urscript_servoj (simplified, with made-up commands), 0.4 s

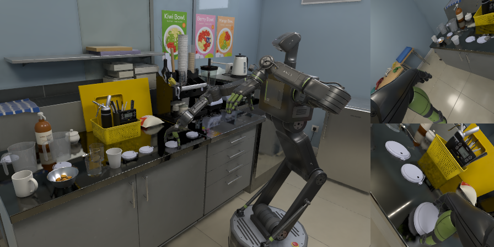R joints 69 29 -92 63 38 -73 92, 618 -281 29, -5 -7 -100, 72 -69 1, 56, tips 15 -2 124, 15 95 126, 6 43 66, -9 41 60, -21 40 54. L joints 109 62 -78 124 81 -91 61, 427 227 390, 0 0 -100, -100 0 0, 96, tips 15 12 123, 21 -106 124, 4 -106 125, -13 -107 122, -28 -104 102. Torso joints 473. Base. Camera 970 1209 707, -27 -90 -33, -96 28 2
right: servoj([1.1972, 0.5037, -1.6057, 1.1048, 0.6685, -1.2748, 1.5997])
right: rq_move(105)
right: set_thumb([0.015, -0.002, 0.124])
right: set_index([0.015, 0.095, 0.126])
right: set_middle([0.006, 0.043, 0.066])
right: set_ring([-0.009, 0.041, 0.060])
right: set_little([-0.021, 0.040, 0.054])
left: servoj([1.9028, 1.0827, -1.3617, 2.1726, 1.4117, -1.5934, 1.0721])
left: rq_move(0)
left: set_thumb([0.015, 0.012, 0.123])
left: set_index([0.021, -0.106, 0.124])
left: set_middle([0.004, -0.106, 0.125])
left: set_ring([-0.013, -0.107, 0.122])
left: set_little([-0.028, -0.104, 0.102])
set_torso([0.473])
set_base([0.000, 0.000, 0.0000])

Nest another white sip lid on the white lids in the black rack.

right: servoj([1.3053, 0.7223, -1.5800, 1.4631, 0.6654, -1.3763, 1.5380])
right: rq_move(145)
right: set_thumb([0.015, 0.004, 0.125])
right: set_index([0.015, 0.089, 0.127])
right: set_ring([-0.010, 0.041, 0.059])
right: set_little([-0.021, 0.040, 0.055])
left: servoj([1.9028, 1.0835, -1.3618, 2.1745, 1.4116, -1.5937, 1.0733])
set_base([0.000, 0.000, 0.0001])
